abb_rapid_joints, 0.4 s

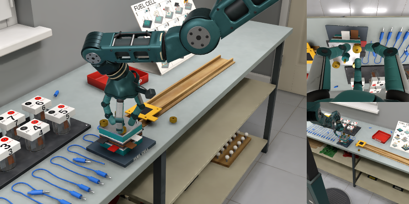R joints -24 42 42 -25 -112 -43, 521 156 117, 3 4 -100, 44 90 5, 40, tips 0 -29 153, 25 14 152, -25 14 152. Torso joints 810. Base. Camera -171 933 744, 53 -70 -48, -80 -60 0
MoveAbsJ [-24.2,41.9,41.9,-24.8,-111.9,-42.8], vmax, fine, tool0;
g_MoveTo 40.4;
Set_thumb [0.0,-28.6,152.6];
Set_index [24.6,14.2,152.0];
Set_middle [-24.7,14.3,152.3];
Set_torso [810.2];
Set_base [0.0,0.0,0.0];

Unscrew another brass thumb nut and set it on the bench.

MoveAbsJ [-18.5,47.9,29.8,4.0,-114.3,6.1], vmax, fine, tool0;
g_MoveTo 40.7;
Set_thumb [0.0,-28.8,152.7];
Set_index [24.0,13.6,152.0];
Set_middle [-24.1,14.2,152.1];
